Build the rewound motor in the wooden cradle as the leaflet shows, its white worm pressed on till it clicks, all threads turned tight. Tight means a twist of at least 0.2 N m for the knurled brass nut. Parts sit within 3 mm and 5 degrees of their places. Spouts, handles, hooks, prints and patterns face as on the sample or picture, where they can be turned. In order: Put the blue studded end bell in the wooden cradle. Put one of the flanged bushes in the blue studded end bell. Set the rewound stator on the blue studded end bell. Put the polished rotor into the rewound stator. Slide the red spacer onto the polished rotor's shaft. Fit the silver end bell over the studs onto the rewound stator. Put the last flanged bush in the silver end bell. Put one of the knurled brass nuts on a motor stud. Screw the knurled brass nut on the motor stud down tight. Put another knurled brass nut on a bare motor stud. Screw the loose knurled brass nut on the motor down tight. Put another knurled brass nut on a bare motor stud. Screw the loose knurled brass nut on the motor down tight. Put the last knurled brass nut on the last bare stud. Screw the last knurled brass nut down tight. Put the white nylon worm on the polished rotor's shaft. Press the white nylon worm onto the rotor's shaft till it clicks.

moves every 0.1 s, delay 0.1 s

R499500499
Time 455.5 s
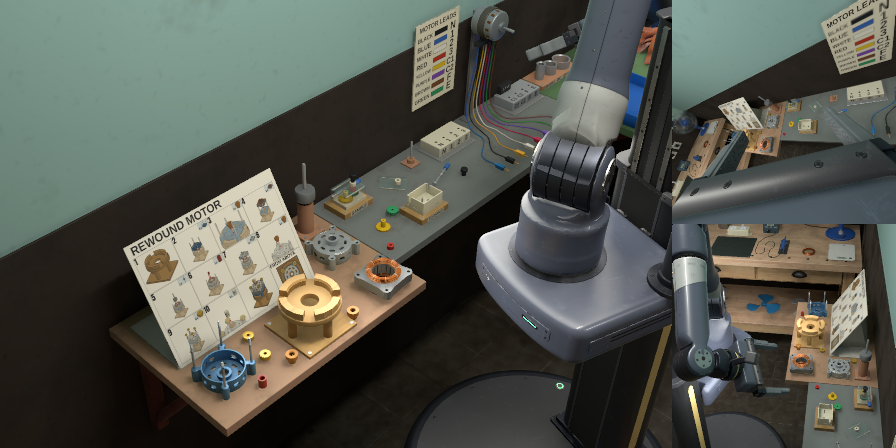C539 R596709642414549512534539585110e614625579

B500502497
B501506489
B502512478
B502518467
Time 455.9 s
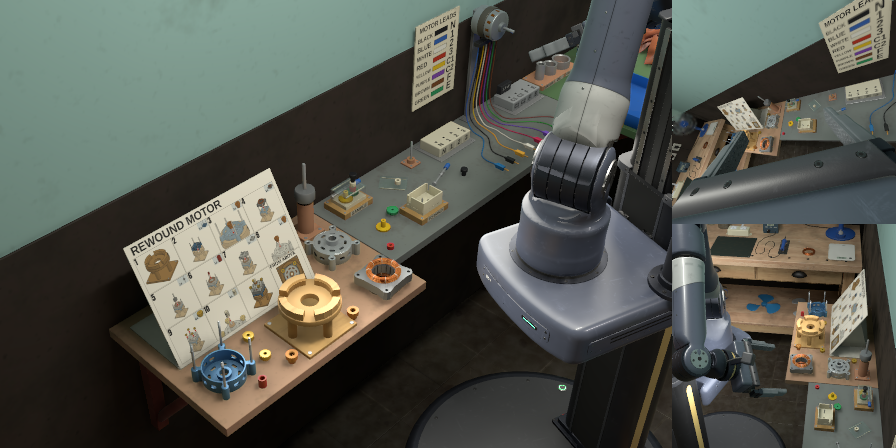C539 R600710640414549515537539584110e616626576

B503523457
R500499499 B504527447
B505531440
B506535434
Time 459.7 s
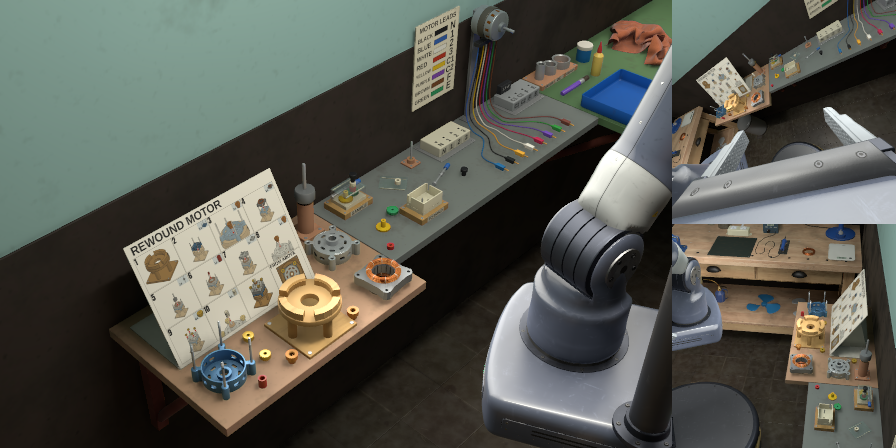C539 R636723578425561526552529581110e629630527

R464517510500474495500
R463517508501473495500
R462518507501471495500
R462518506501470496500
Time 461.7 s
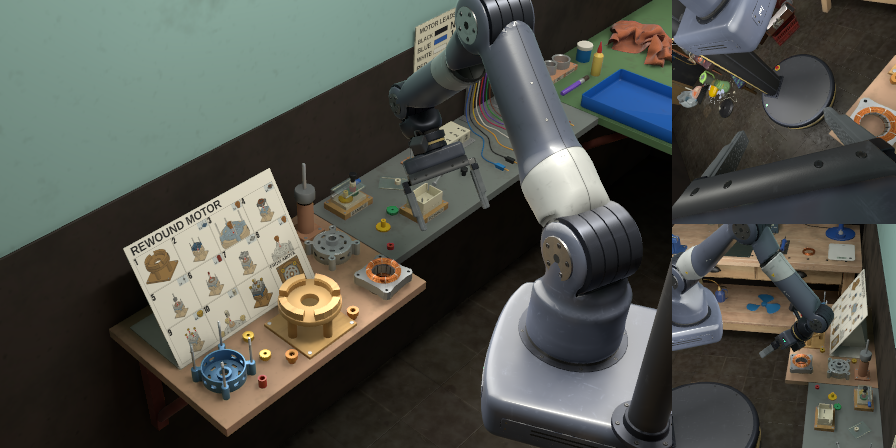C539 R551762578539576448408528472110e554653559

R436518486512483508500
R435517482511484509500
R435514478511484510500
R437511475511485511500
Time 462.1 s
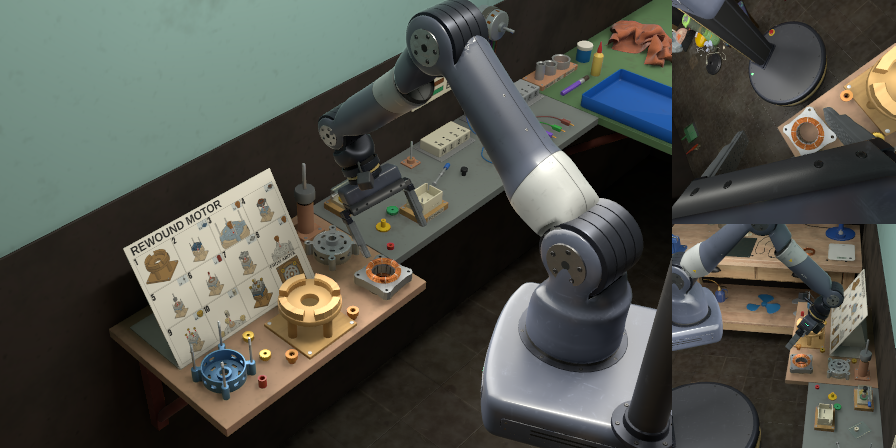C539 R523769571541587473416524451110e538654547

R438507472510487512500
R439504469509489513500
R443502467508490513500
R447500464506490513500
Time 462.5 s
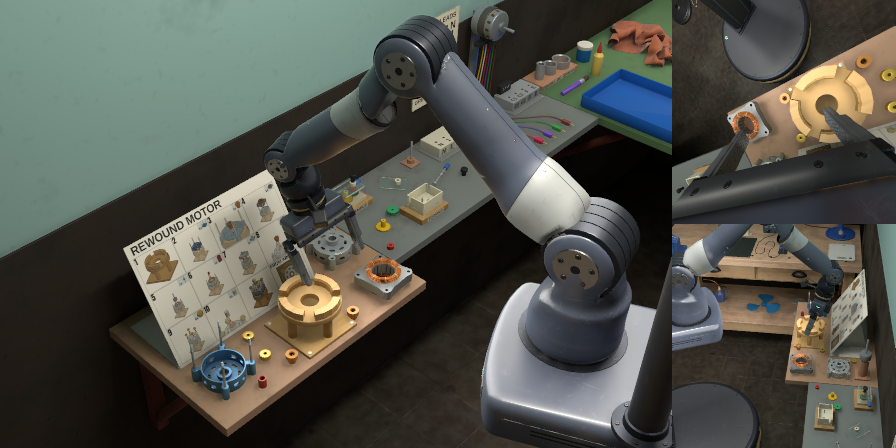C539 R499773560530595492423520439110e530654536

R451498463505491513500
R456497463504492512500
R461497463503492511500
R465496463503492510500
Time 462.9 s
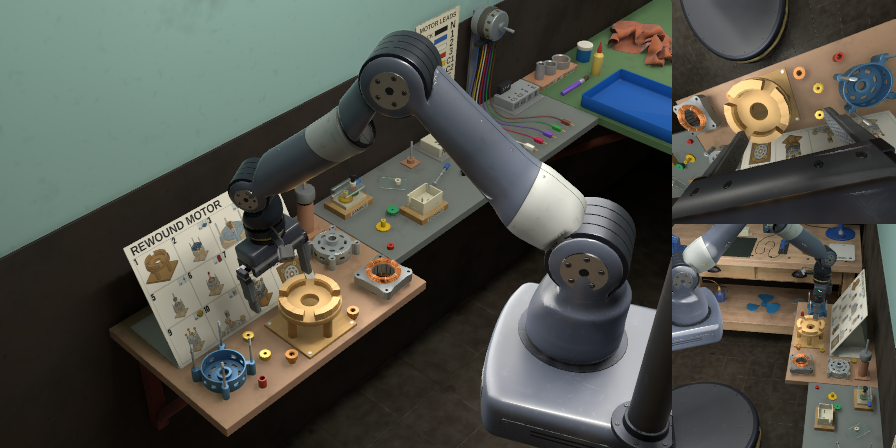C539 R477773544513599504430512430110e524653522

R469495465502494510500
R474496468501495509500
R480496471500495507500
R483496475500495506500
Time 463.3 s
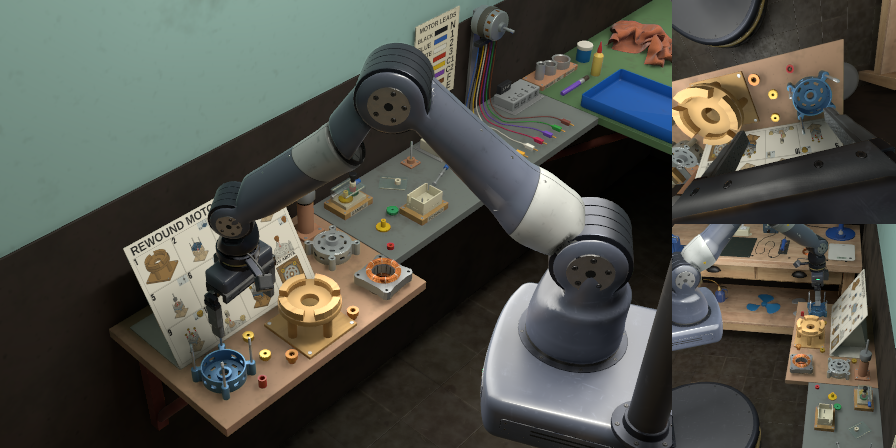C539 R463771529498600508436505423110e522653512

R486496479500496505500
R490497483500497504500
R494498489500498503500
R498499494
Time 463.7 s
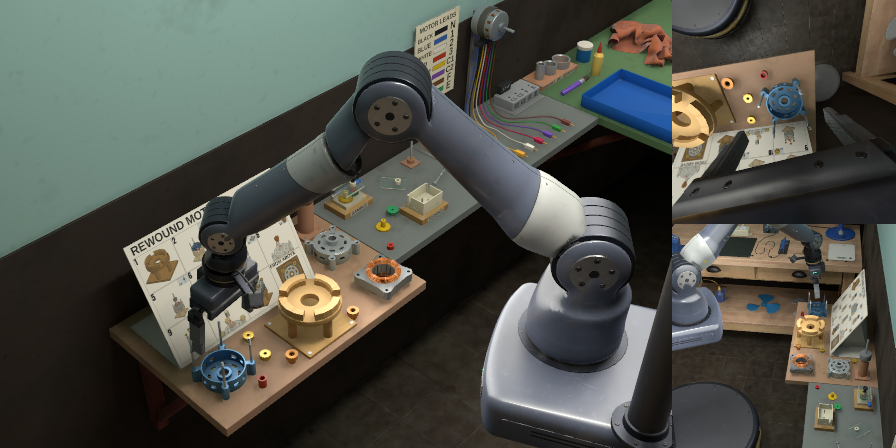C539 R456770519490599508441501419110e521652507

R500499498
hold
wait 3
R502498501
hold
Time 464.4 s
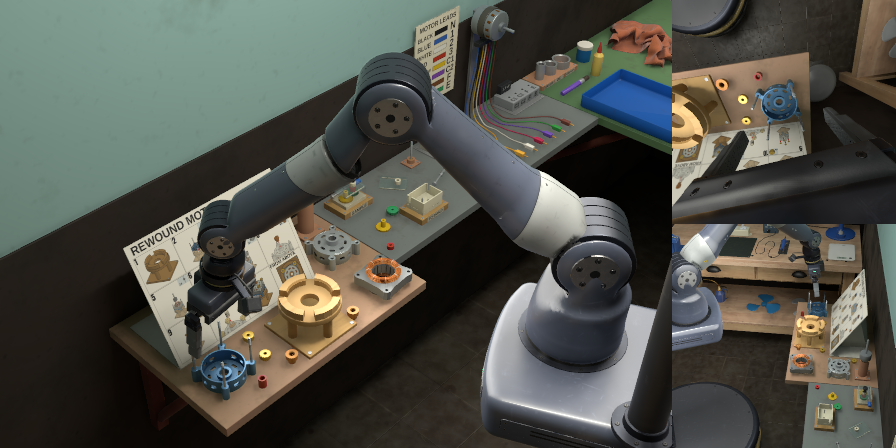C539 R455770517489599508442500419110e522652506

R502499501
hold
hold
R500504502500500501495
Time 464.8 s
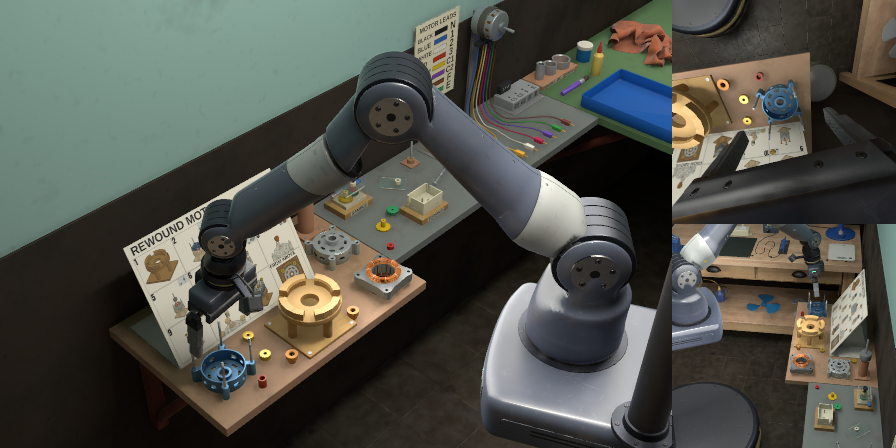C539 R455770518489599508442500419110e522652506

R500512503
R500522505
R499528507
R499527507500501499500
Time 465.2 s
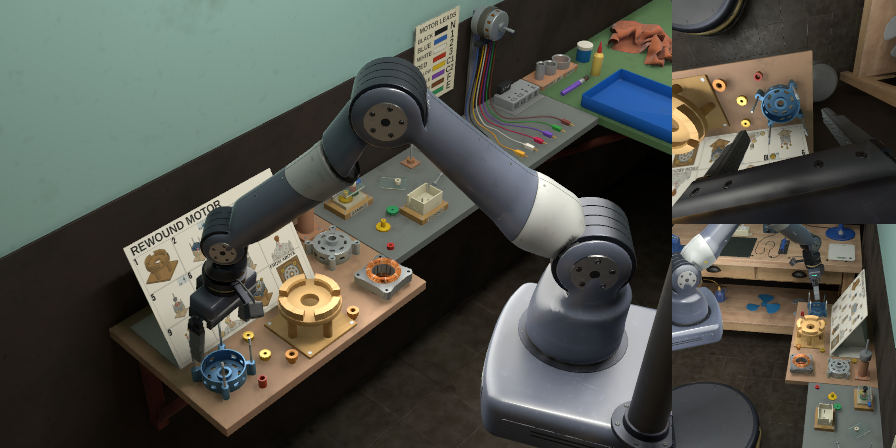C539 R455775519488599508442500419105e519655507

R500520505
R500510502
R501503501
hold
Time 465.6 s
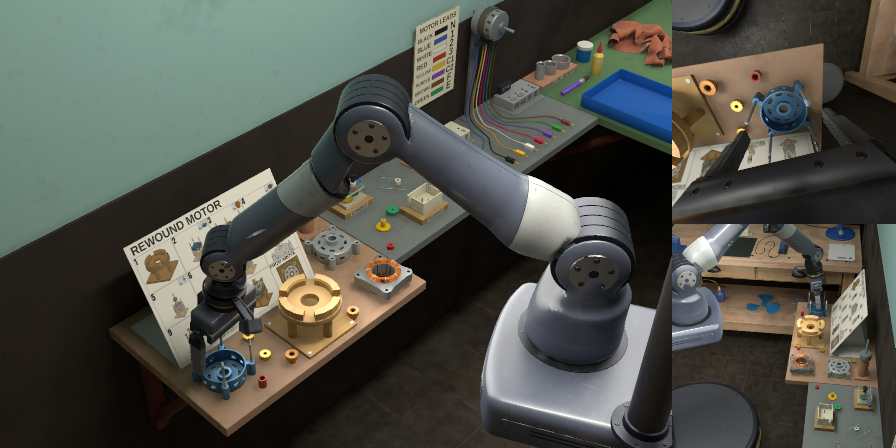C539 R454785521490599508441500419105e515662509

hold
hold
R501506500
R501513499
R501518499
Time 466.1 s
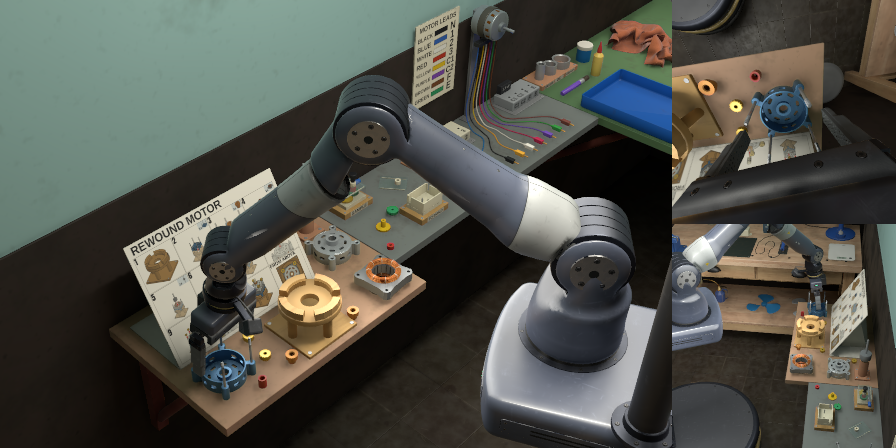C539 R455787521490599508441500419105e514664509

R500518500
R501516500
R501511500
R501505500
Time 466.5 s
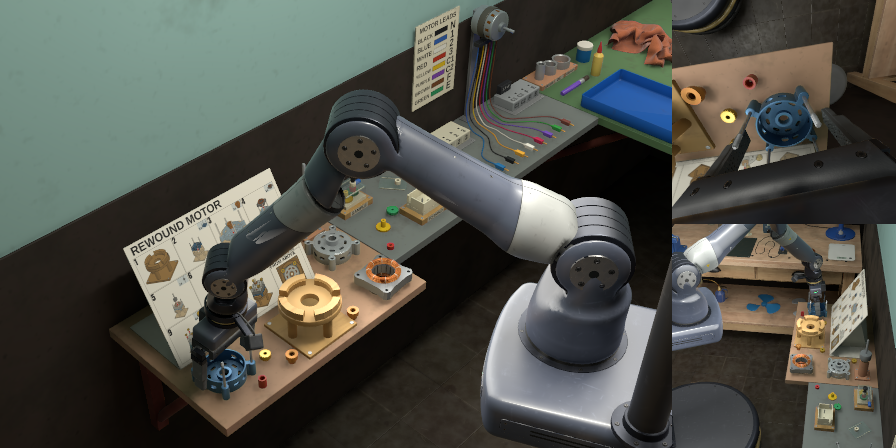C539 R455794521490599508441500419105e512668509

hold
hold
R501499501500500501465
hold
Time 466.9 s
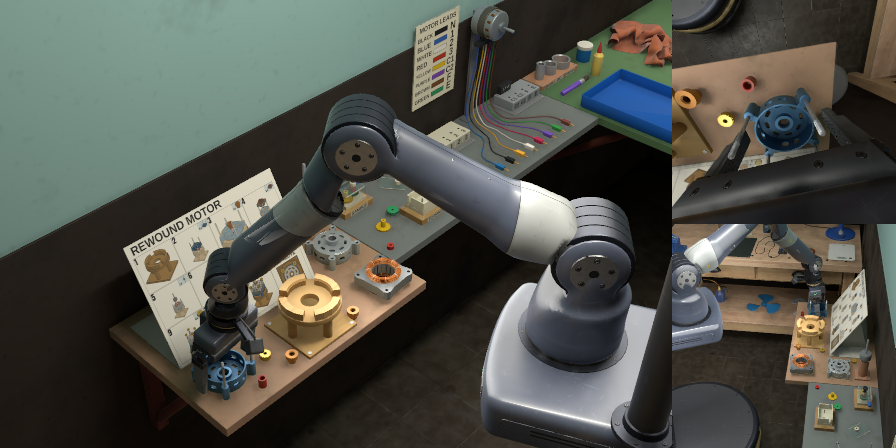C539 R455795521489599508441500419104e511669509

R501499500
hold
hold
hold
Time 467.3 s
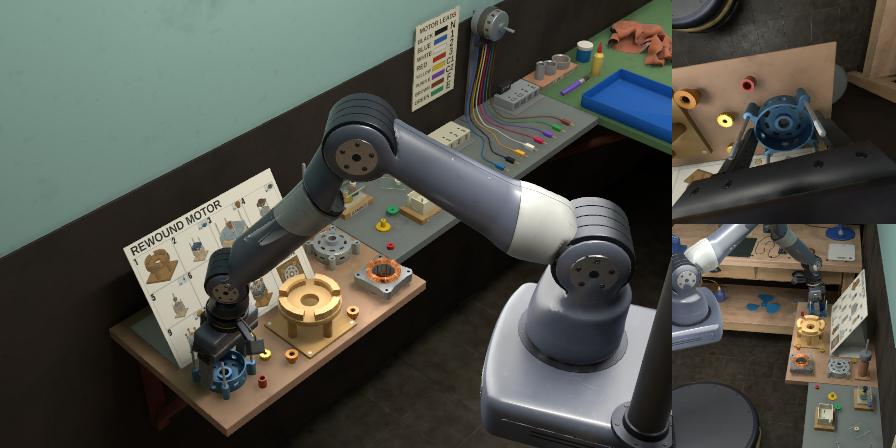C539 R455795521489599508441500419078e511669509

hold
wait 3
R501492501
R502482501
R504467503500501500500
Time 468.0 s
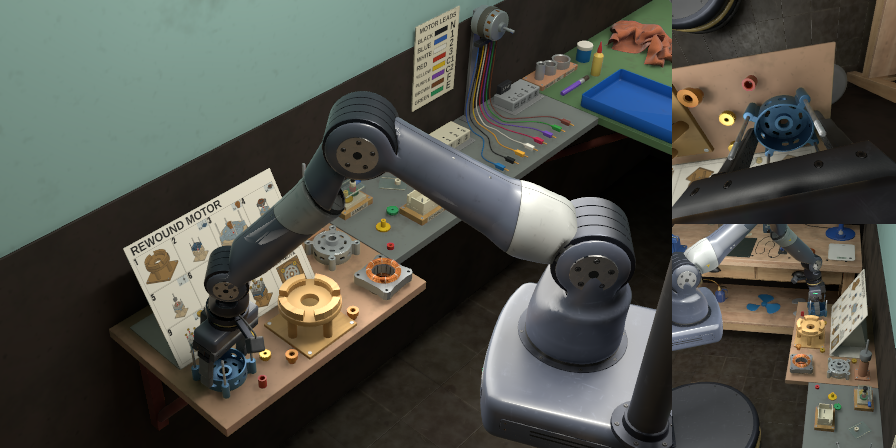C539 R455792521489599508441500419078e512667509

R509456507500503500500
R518456515500504500500
R527463523500504500500
R534473529500504500500
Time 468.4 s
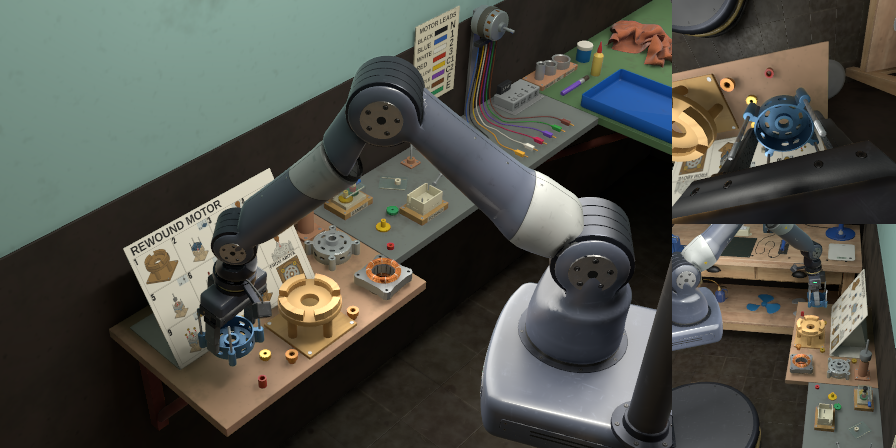C539 R462775527489599509437500422078e523652511

R537482531500503500500
R539489533500503500500
R541493533501504500500
R540498532501504500500
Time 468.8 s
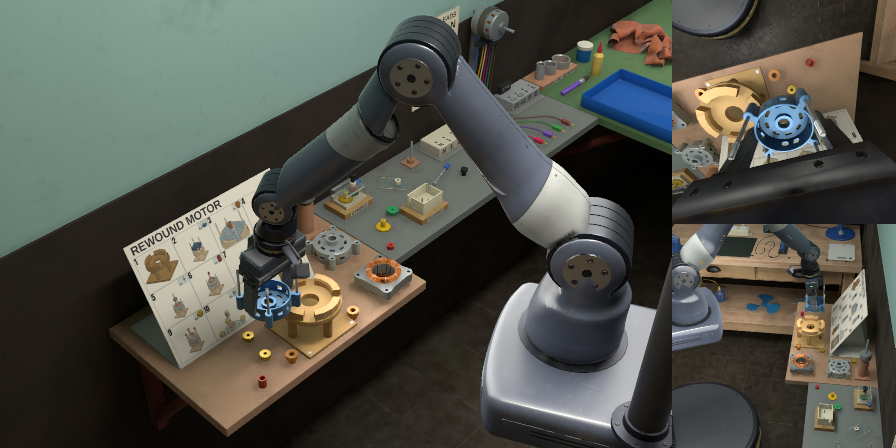C539 R479769541489599509433500426078e533643519

R536503529500503500500
R527508522500502500500
R516510513500502500500
R508508506
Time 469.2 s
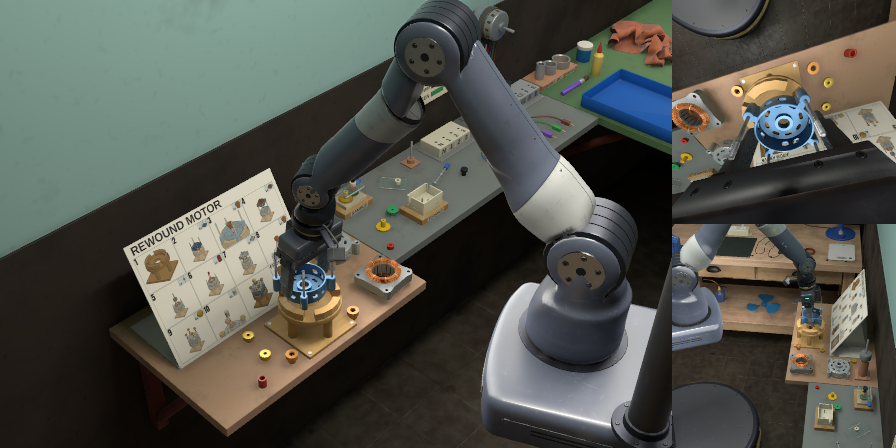C539 R491772551489599510430499428078e537642525

hold
R501500500
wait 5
R500498500
hold
hold
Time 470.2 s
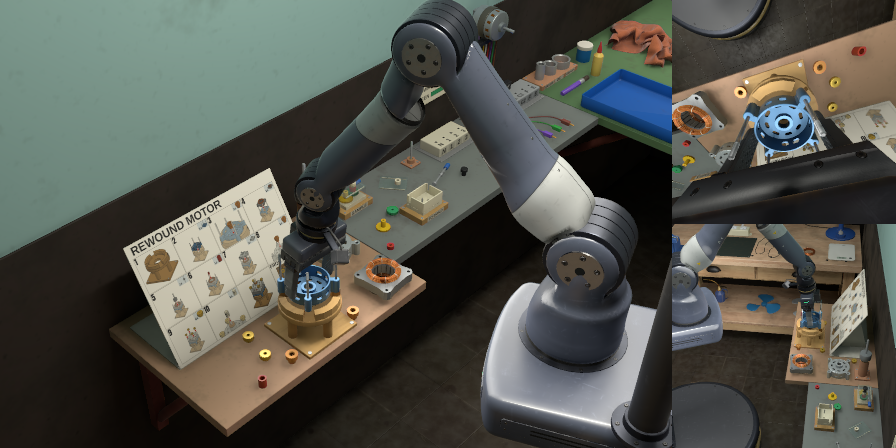C539 R491773551489599510430499429078e536643526

hold
R501502499
R501506499
R501507500
R501507500
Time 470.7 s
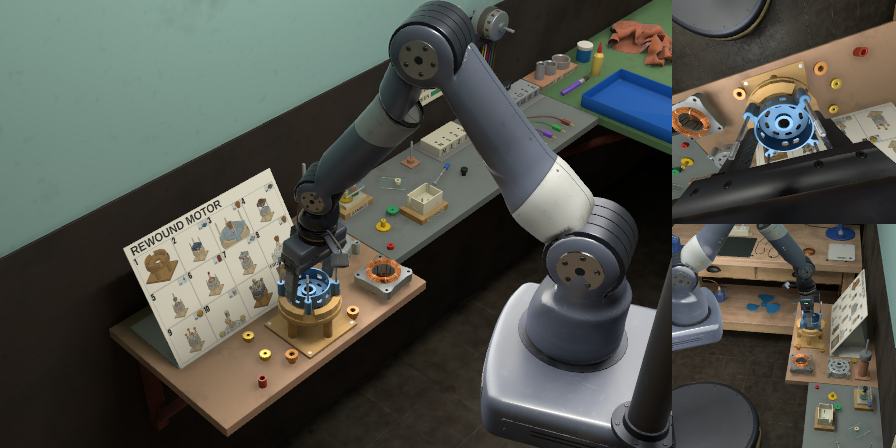C539 R491775551490599510430500429078e535644526

R501507500
R500508500
R500504500
R500501500500500500517
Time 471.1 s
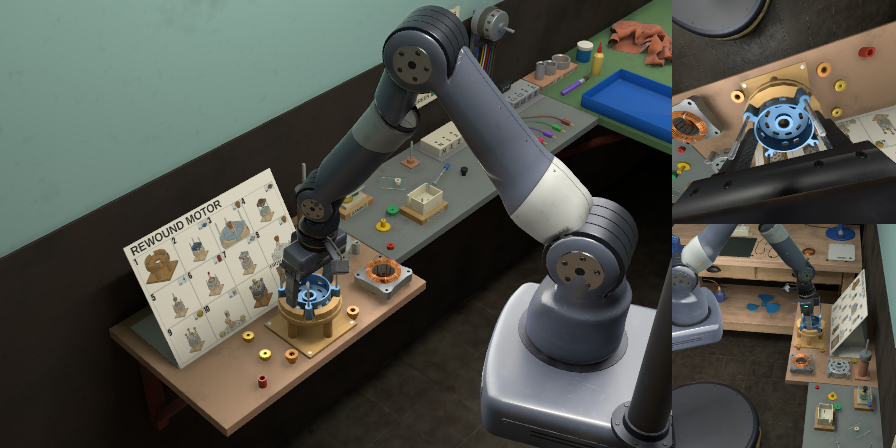C539 R491779551490599510430500429078e533646527

hold
R501501500
hold
hold
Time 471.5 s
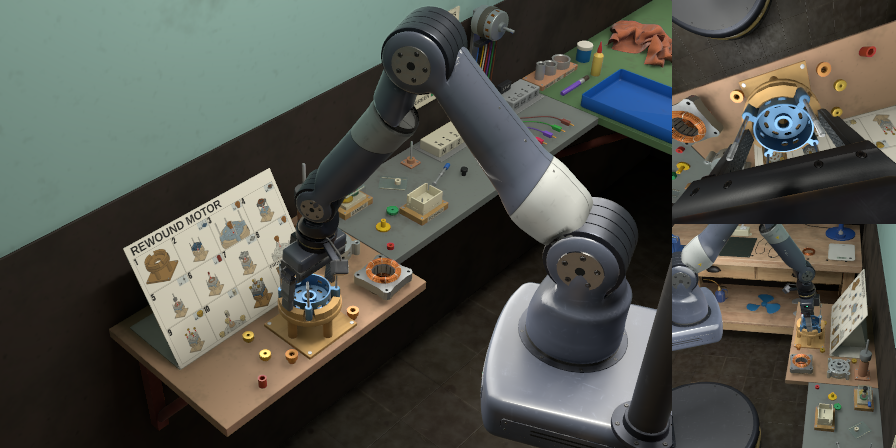C539 R491779551490599510430500429095e533646527

hold
R501492500
R501484500
R501480500500498501500
R501479499500495500500
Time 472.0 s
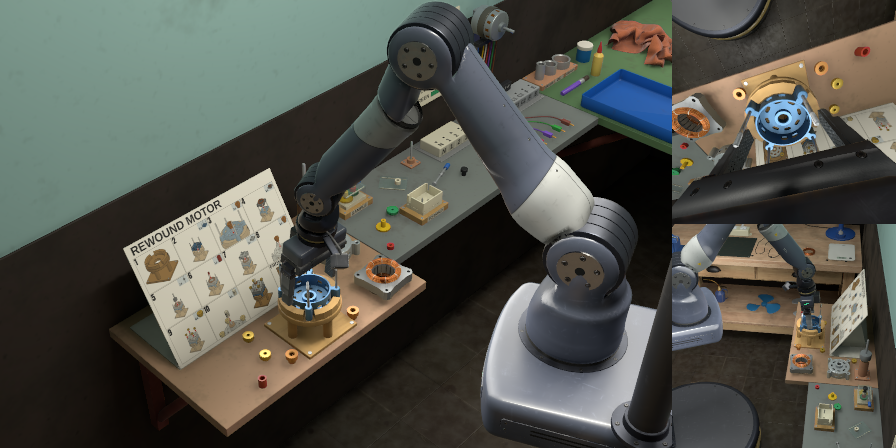C539 R491774551489599509431499428095e536643526

R500474498500490499500
R499470497500485498500
R499470494500482498500
R498472491500482498460
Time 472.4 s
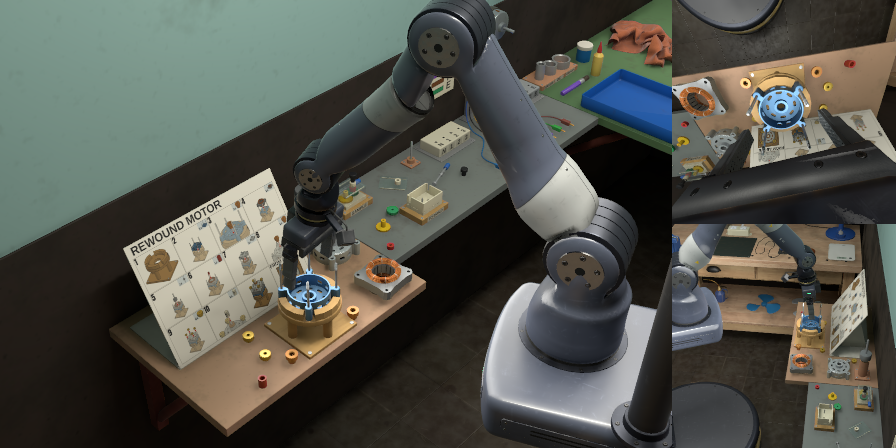C539 R491762549490599507447501415095e543636522

R496475488500482498460
R494479485500482498460
R493485479500482498460
R492491476500483498466
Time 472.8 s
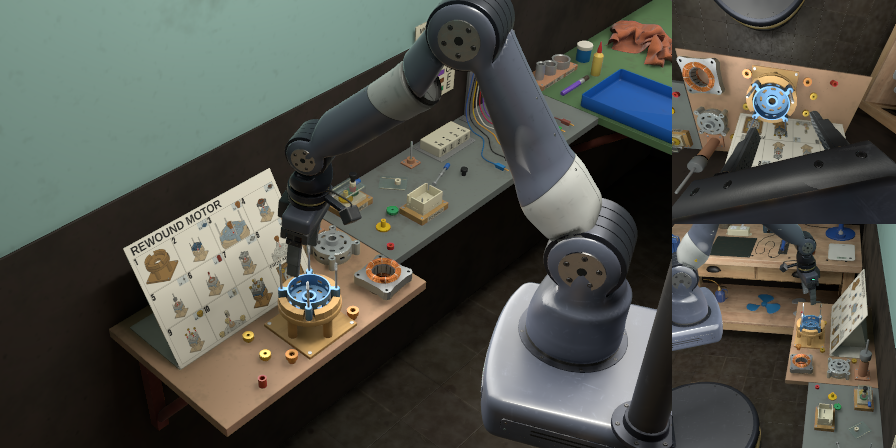C539 R488753542491599505473502404065e546633517

R492500477500483498500
R493509480500482498500
R495516485500482498500
R496521488500482498500
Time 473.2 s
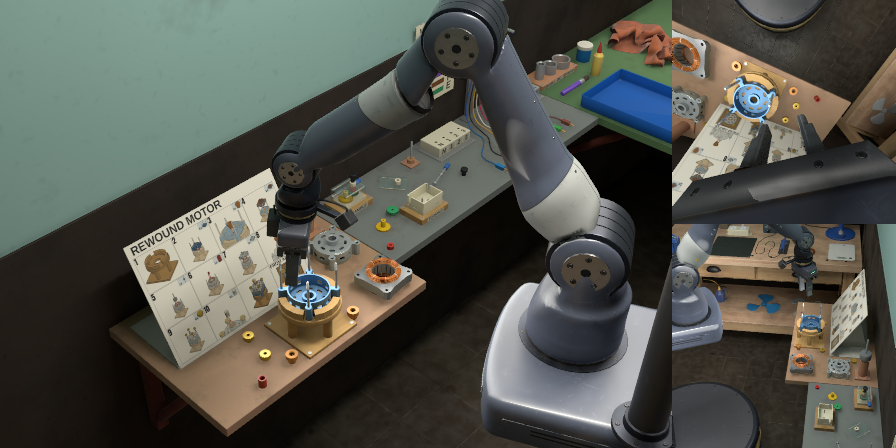C539 R485756534494600503500503400040e542635514

R497524491499483499500
R499526493499483499500
R500527495500482498500
R499529496500482498500
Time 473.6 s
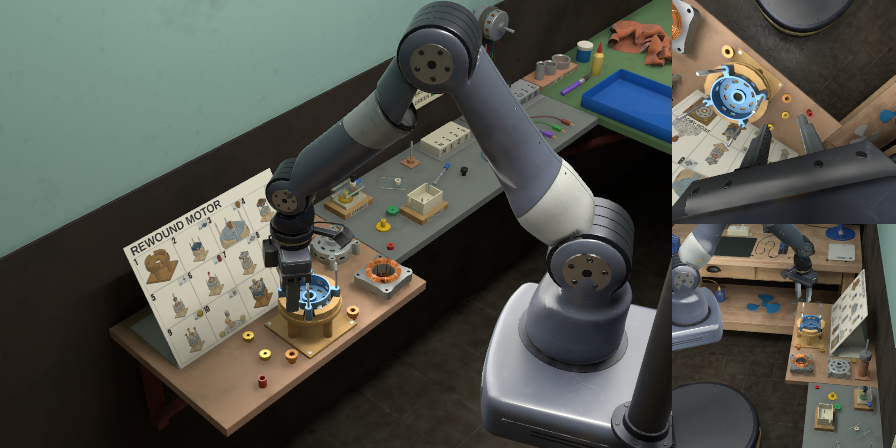C539 R484767530496600500527502404040e534641515

R499531497500482498500
R501532498500482498500
R501531498500483499500
R501529499500484499500
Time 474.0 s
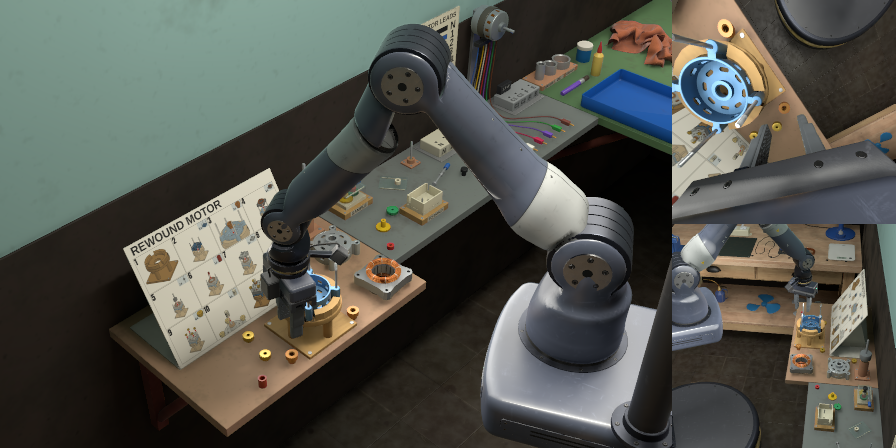C539 R483781529499600499552500415040e526650517

R501524499500487499500
R501517500500491499500
R501508500500495500500
R501503500
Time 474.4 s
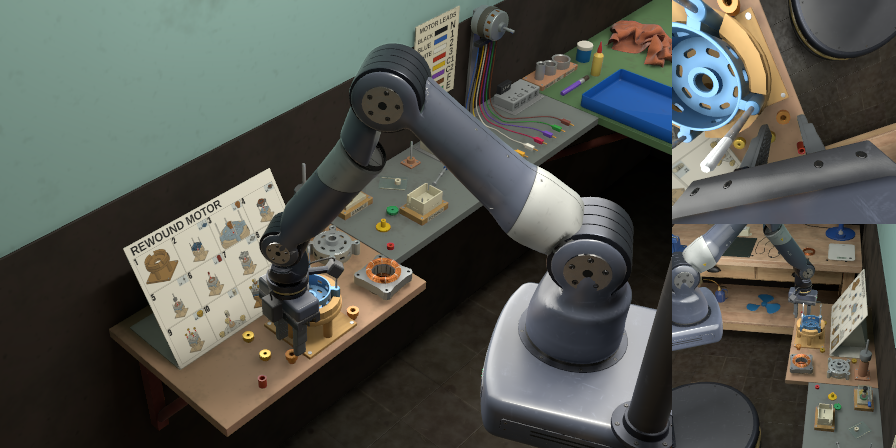C539 R483790529501600499564499423040e521656518

hold
hold
hold
R501506501
R501513501
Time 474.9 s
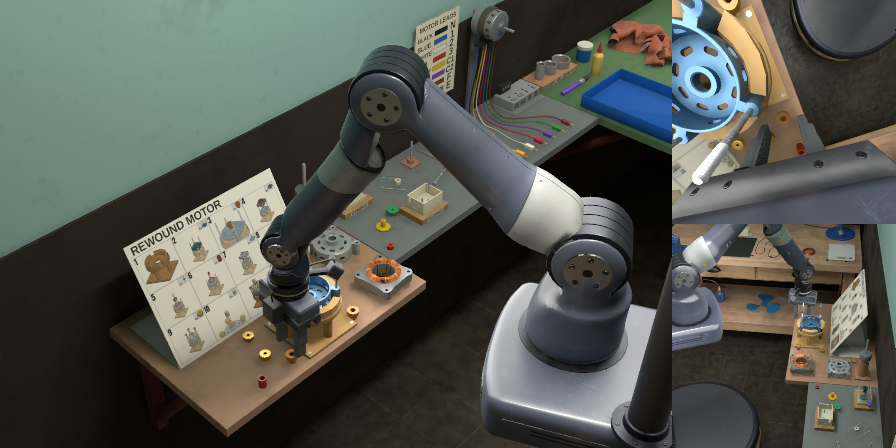C539 R483790529500600499564499423040e520657519

R501515501
R501512500
R501507500
hold
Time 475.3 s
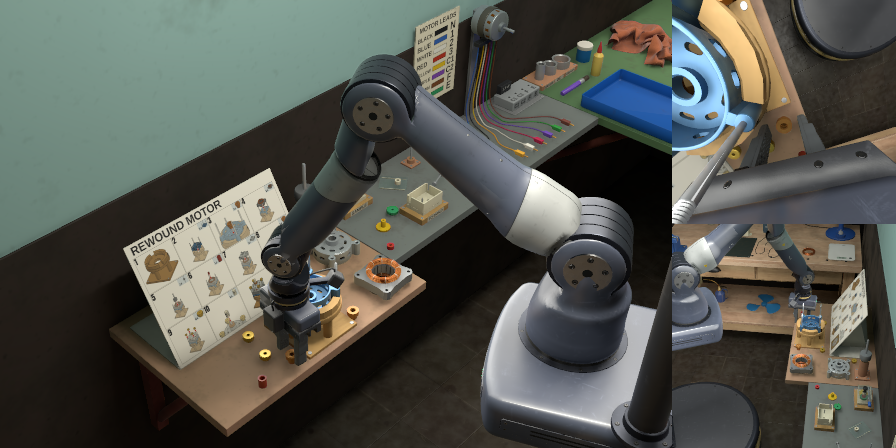C539 R484796529500600499564499423040e518661520

hold
R501499500500500500471
hold
hold
hold
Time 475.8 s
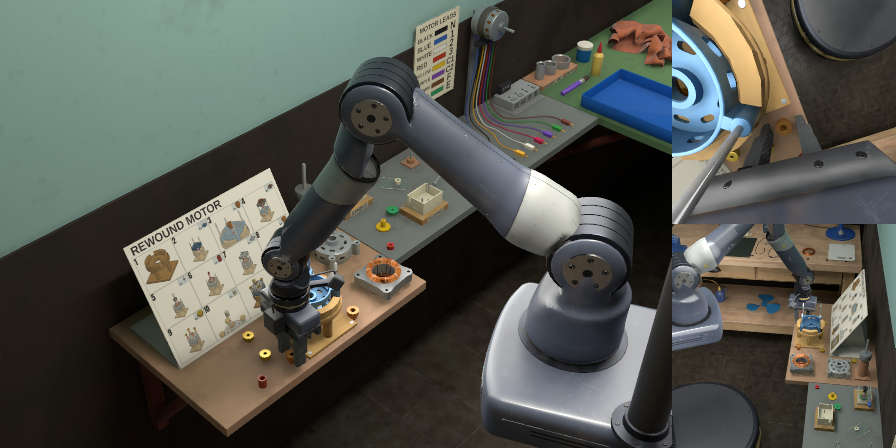C539 R484796529500600499564499423030e518661520

hold
hold
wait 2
R500492500
R500485500500501500500
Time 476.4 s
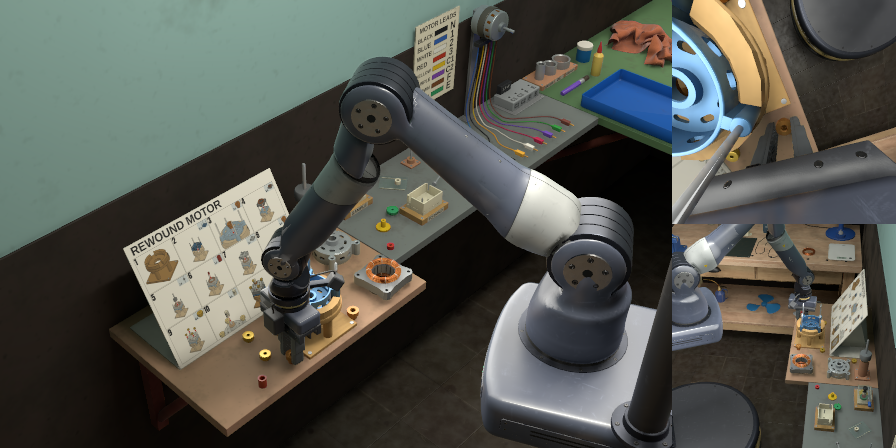C539 R484796529500600499564499423021e518660519

R501477500500507500500
R502472500500513500500
R501469501500516500500
R501468502500517500500
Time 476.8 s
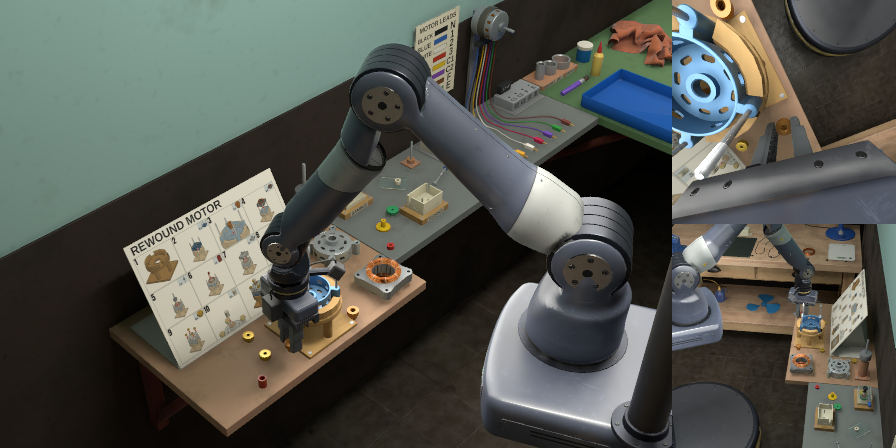C539 R484786529500600499553499415021e524652518

R502467503500518500500
R502468503500518500500
R502469504500518500500
R502470505500518500500
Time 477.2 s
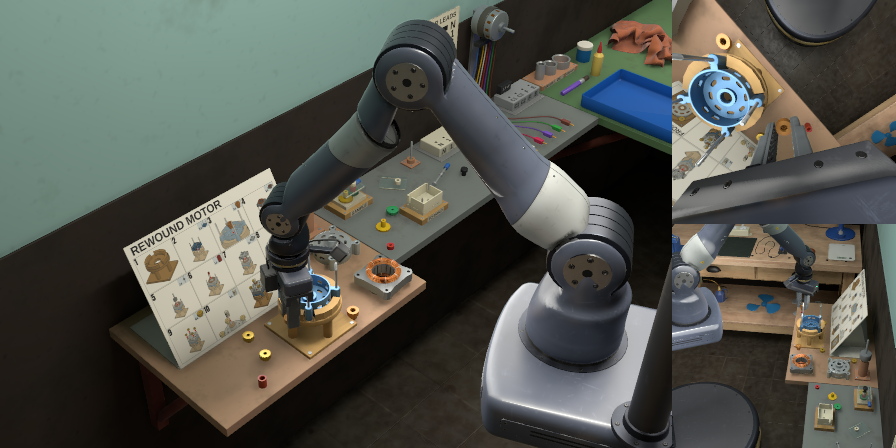C539 R484772530500600500529500404021e532643516

R503472506500518500500
R504475508500518500500
R504478510500518500500
R505481513500518500500
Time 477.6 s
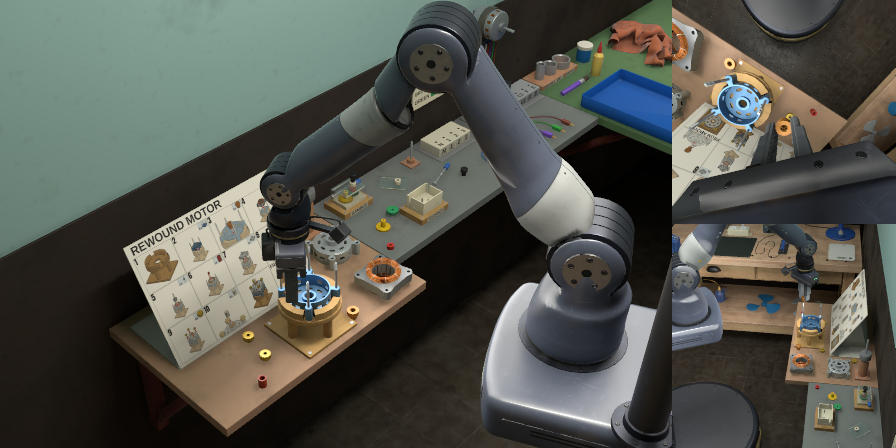C539 R485760533500600500501500400021e539637516

R507487518500518500500
R509493523500517500500
R510499528500517500500
R510503529500517501500
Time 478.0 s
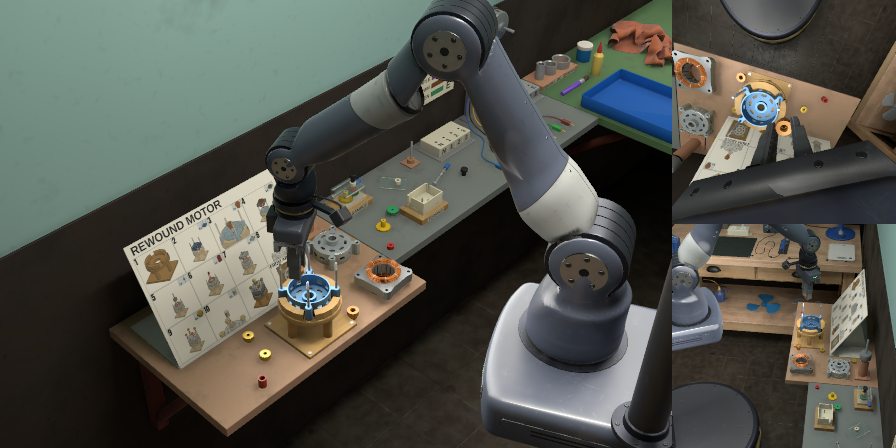C539 R488756542500600500474500403021e542636520

R509506524500514501500
R507508516500511500500
R504515508500512500500
R501524502500514500500
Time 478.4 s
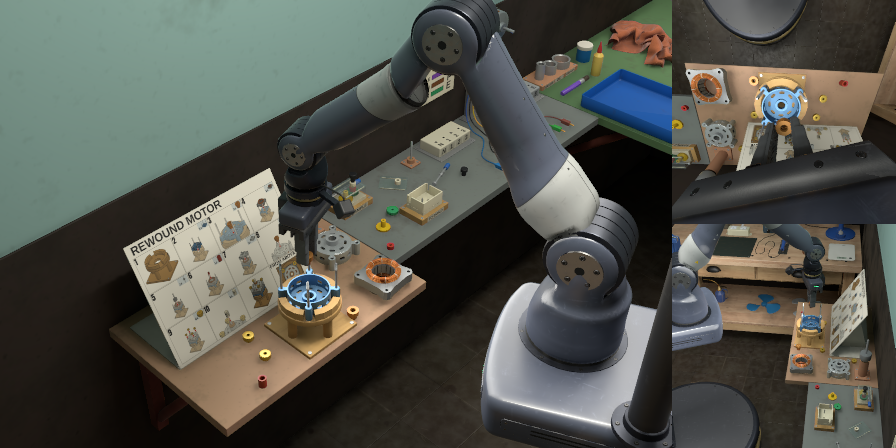C539 R491759551499600500454500411021e541638525

R501530500500515500500
R500531500500516500500
R500525500500513500500
R501517499501509501500
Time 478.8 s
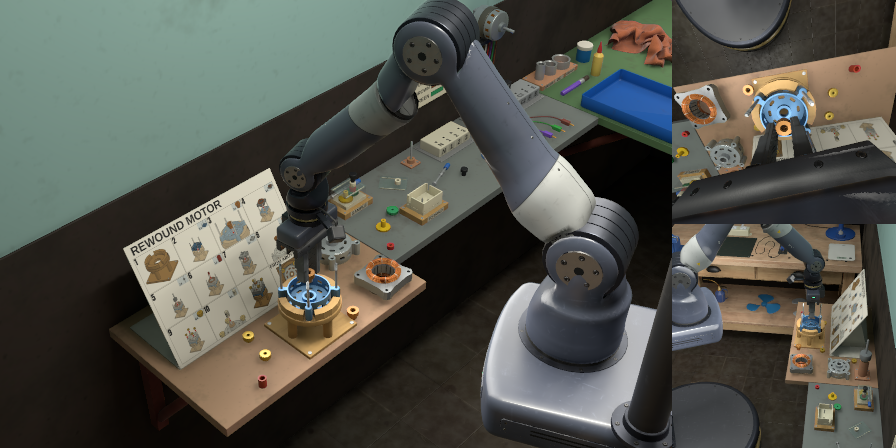C539 R491772551500600500435500424021e534646528

R501508499501505501500
R501503500500502500500
hold
R501499500
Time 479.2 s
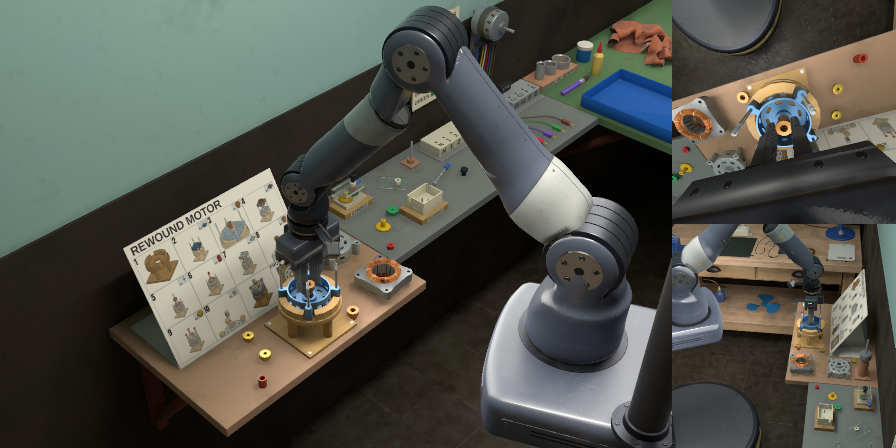C539 R491776551500600501430500429021e533647529

hold
hold
R501501500
R501503500
R501504500
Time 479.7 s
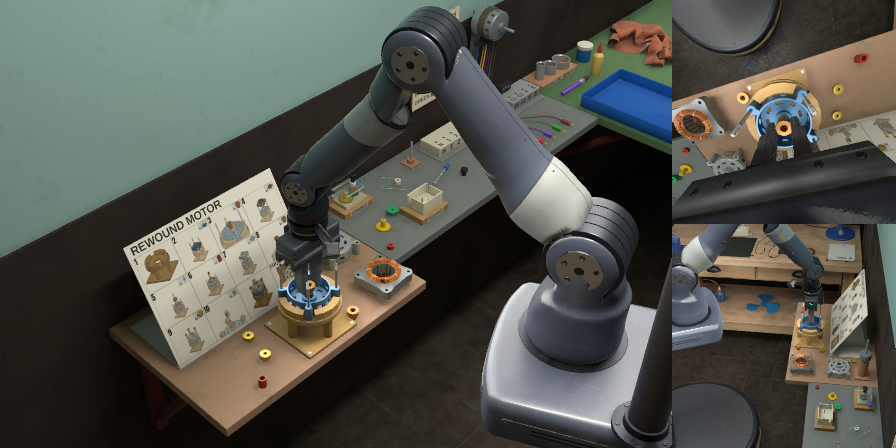C539 R491776551500600501430500429021e533647529

R500504500
R500503500
R501503499
R501503499
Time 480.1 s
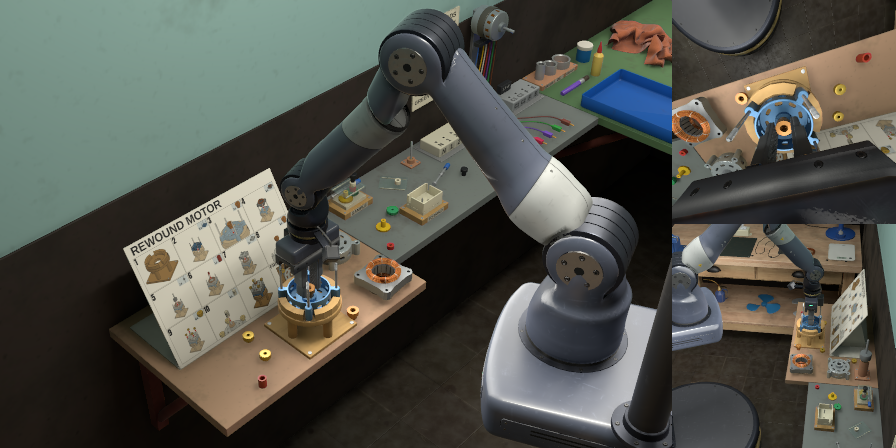C539 R491778551500600501430500429021e532648529

R501503500
hold
R501502500
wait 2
R501505500
R501508500
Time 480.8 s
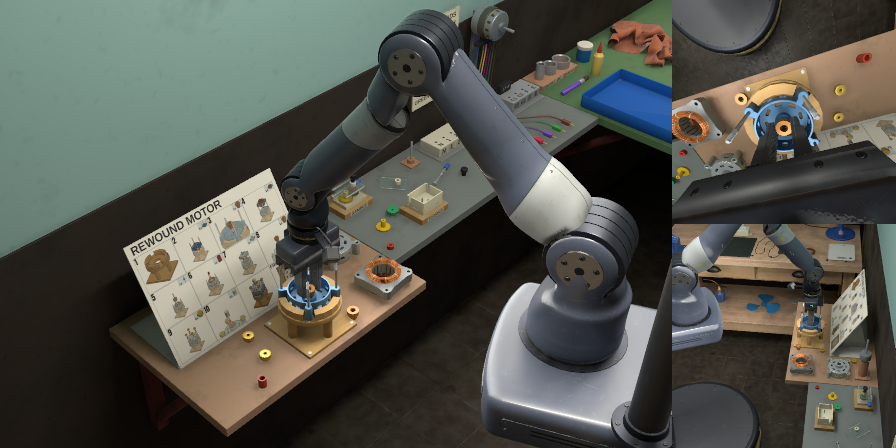C539 R491778551500600501430500429021e532649530

R502511500
R502513499
R502514499
R502516499
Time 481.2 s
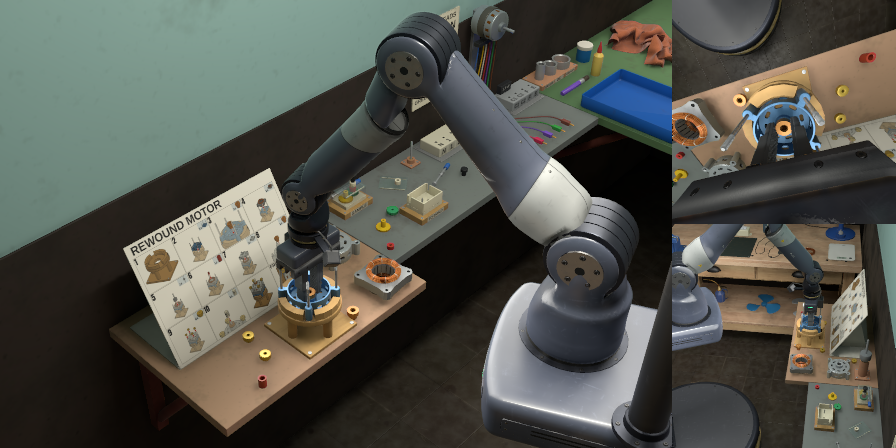C539 R491780551499600501430500429021e531650530

R502517499
hold
R502518499
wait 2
R502513499
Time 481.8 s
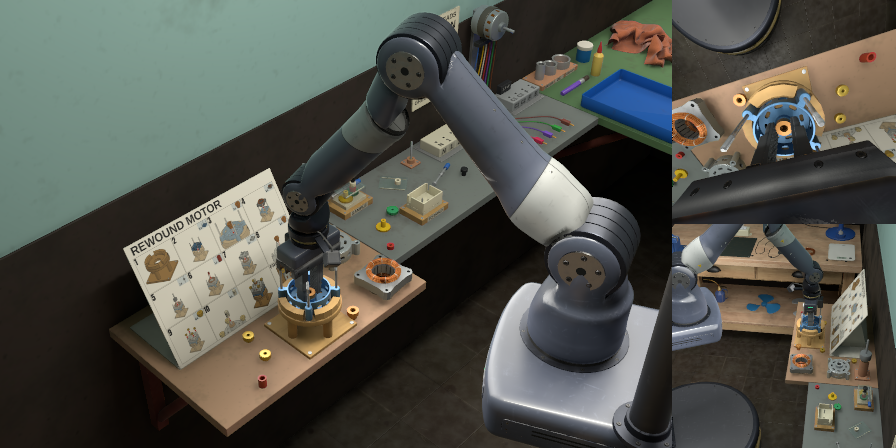C539 R491780551499600501430500428021e531650530

R502509499
R501505499
R501502500499500500510
R501501500
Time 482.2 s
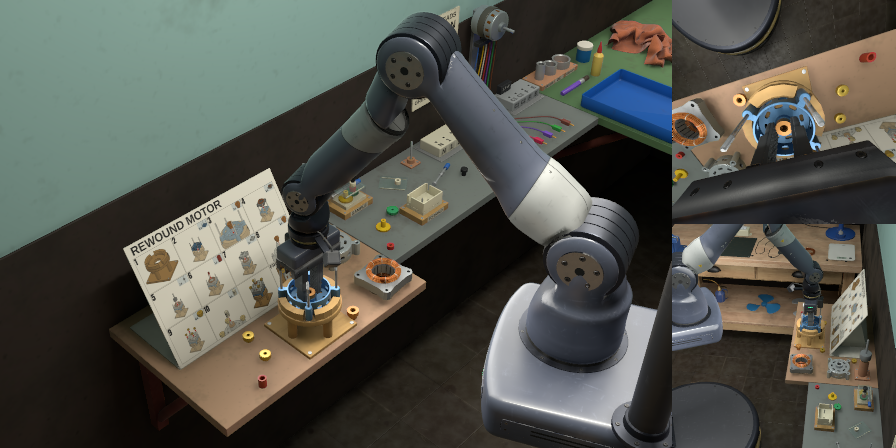C539 R491780551499600501430500428021e531650530

hold
hold
hold
hold
R501493500
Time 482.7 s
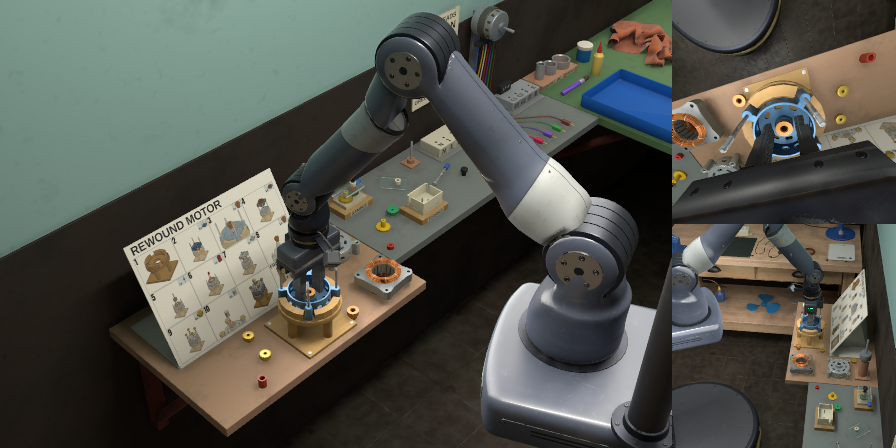C539 R491780551499600500430500429031e531650530

R501483500
R502470501
R504460502
R511457508501499501500
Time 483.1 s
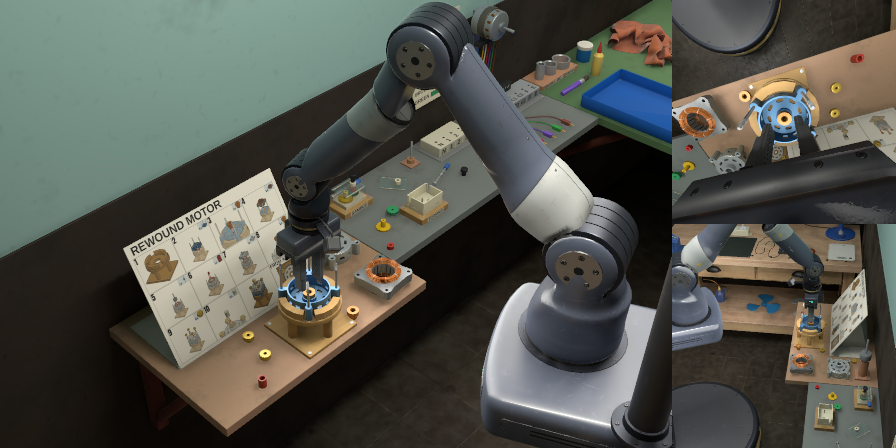C539 R491771551499600500430500429031e535645528

R520460515502498501540
R529471523501498501540
R535484528501498501540
R539496530501499500540
